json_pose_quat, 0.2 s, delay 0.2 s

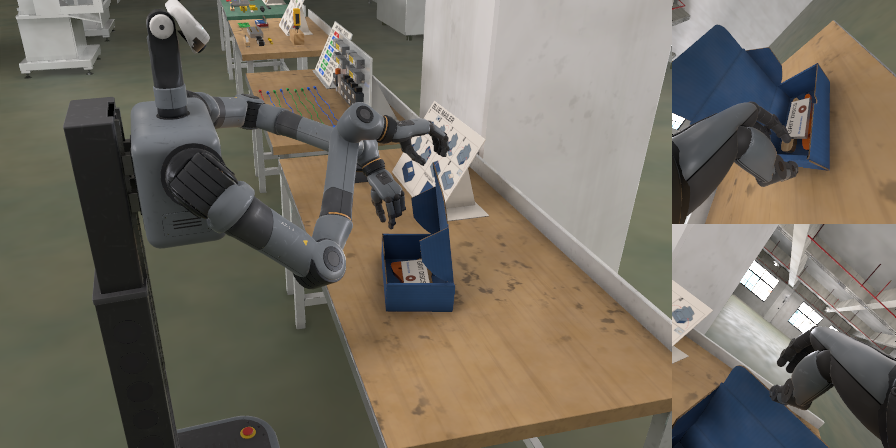R 642 -3 354, 53 1 -85, 85 0 53, 30, tips 17 23 124, 26 70 125, 6 71 125, -15 71 121. L 586 113 123, 13 -5 -99, -29 95 -8, 17, tips 17 -23 123, 26 -69 125, 6 -44 75, -13 -40 67. Base. Camera 18 -1294 907, 25 85 -46, 96 -29 -1
{"right": {"position": [0.642, -0.003, 0.354], "rotation": [0.193, 0.680, 0.679, 0.199], "gripper": 0.030, "thumb": [0.017, 0.023, 0.124], "index": [0.026, 0.070, 0.125], "middle": [0.006, 0.071, 0.125], "ring": [-0.015, 0.071, 0.121]}, "left": {"position": [0.586, 0.113, 0.123], "rotation": [0.061, -0.149, 0.986, -0.032], "gripper": 0.017, "thumb": [0.017, -0.023, 0.123], "index": [0.026, -0.069, 0.125], "middle": [0.006, -0.044, 0.075], "ring": [-0.013, -0.040, 0.067]}, "base": [0.000, 0.000, 0.000]}

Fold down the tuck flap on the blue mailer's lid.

{"right": {"gripper": 0.031, "index": [0.025, 0.071, 0.125], "middle": [0.006, 0.070, 0.124]}, "left": {"position": [0.589, 0.111, 0.116], "rotation": [0.075, -0.050, 0.995, -0.032], "index": [0.026, -0.070, 0.125], "ring": [-0.013, -0.040, 0.066]}}
